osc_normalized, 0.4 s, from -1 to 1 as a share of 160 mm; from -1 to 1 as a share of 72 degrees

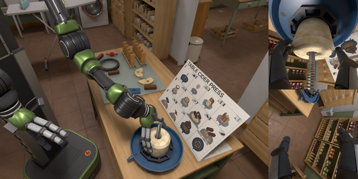R 458 -171 287, 76 10 -64, 63 9 77, 126, tips 0 -75 146, 12 74 147, -12 74 147. L 703 113 117, 46 -6 -88, 13 99 0, 124, tips 0 72 145, 12 -70 147, -12 -70 147. Base. Camera 818 -306 773, -36 65 -67, 87 49 1

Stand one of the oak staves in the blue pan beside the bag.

[0.000, 0.000, 0.000, 0.000, 0.000, 0.000, -1.00, 0.000, 0.000, 0.000, 0.000, 0.000, 0.000, 0.000, 0.000, 0.000, -0.001, 0.000, 0.157, -0.003, 0.006, 0.000, -0.97, 0.000, 0.000, 0.000, 0.000, 0.000, 0.000, 0.000, 0.000, 0.000, 0.000, 0.000, 0.000]
